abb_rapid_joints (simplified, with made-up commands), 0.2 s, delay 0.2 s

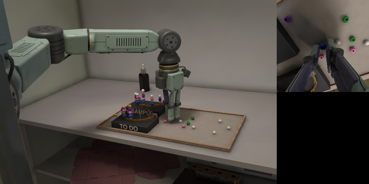R joints -18 98 97 82 82 84 -24, 772 -222 36, 0 0 -100, -63 -78 0, 14. Torso joints 482. Base. Camera -147 -409 431, 90 29 -32, 28 -96 -8
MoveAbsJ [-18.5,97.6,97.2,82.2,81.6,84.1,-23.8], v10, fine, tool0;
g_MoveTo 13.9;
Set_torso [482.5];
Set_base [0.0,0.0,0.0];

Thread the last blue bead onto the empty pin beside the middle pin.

MoveAbsJ [-27.1,101.3,91.0,92.3,78.9,88.6,-12.3], v300, fine, tool0;
g_MoveTo 10.1;
Set_base [-0.1,0.0,0.0];
